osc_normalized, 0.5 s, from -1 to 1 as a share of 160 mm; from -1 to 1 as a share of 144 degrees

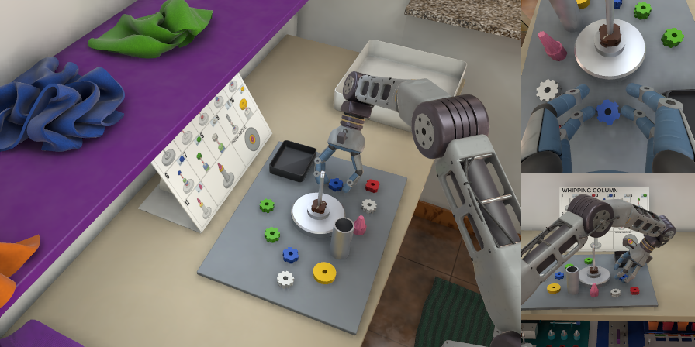R 659 -507 879, 14 59 -79, 97 -24 0, 52, tips 18 -34 147, 18 34 146, -18 27 145, -18 -29 145. Base. Camera 669 422 1821, 14 -69 -71, -98 -19 -1

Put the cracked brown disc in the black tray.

[0.029, 0.080, 0.249, 0.000, 0.000, 0.000, -0.45, 0.000, -0.103, 0.005, 0.000, 0.102, 0.001, 0.000, 0.135, 0.013, 0.000, -0.124, 0.010, 0.000, 0.000, 0.000]
